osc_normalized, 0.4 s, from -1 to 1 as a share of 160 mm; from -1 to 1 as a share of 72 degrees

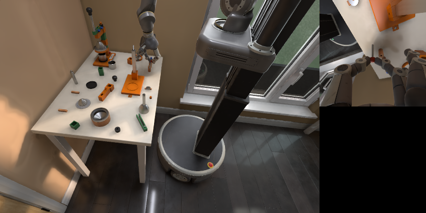R 450 -89 880, -8 -16 -98, 98 -18 -5, 7, tips 0 -17 174, 30 95 176, 0 14 176, -30 102 174. Base. Camera 113 766 1426, 18 -65 -74, -93 -35 8

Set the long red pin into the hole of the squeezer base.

[-0.042, 0.166, -0.092, 0.206, -0.125, -0.253, 1.00, 0.000, 0.000, 0.000, 0.000, 0.000, 0.000, 0.000, 0.000, 0.000, 0.000, 0.000, 0.000, 0.000, 0.000, 0.000]
